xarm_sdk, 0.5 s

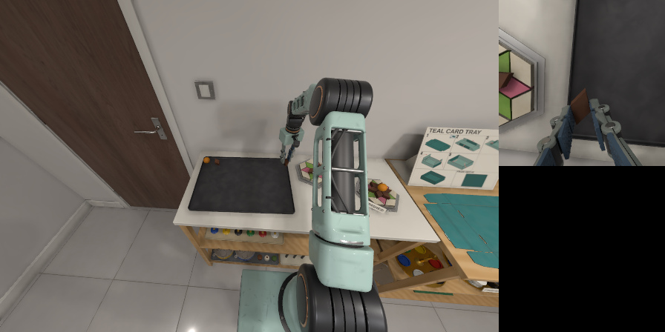R 637 -15 101, 0 -1 -100, -38 92 -1, 25. Base. Camera -1 140 714, 68 4 -73, 6 -100 0
arm.set_servo_cartesian([636.8, -14.8, 100.9, -179.7, 0.0, -157.6])
arm.set_gripper_position(153)
base.move(0.0, 0.0, 0.0)

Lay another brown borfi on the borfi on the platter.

arm.set_servo_cartesian([661.5, -140.2, 99.2, -179.2, -0.3, -150.7])
arm.set_gripper_position(142)
base.move(0.0, 0.1, 0.0)
